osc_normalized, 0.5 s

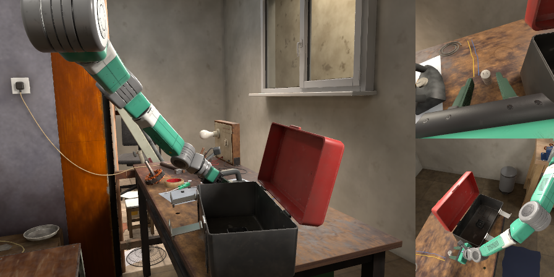R 438 -493 81, -6 -80 -59, -100 8 0, 50. Base. Camera -638 -32 429, 94 -32 -14, -33 -94 -3

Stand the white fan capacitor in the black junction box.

[-0.020, -0.178, -0.192, 0.000, 0.000, 0.000, 0.09, 0.000, 0.000, 0.000]
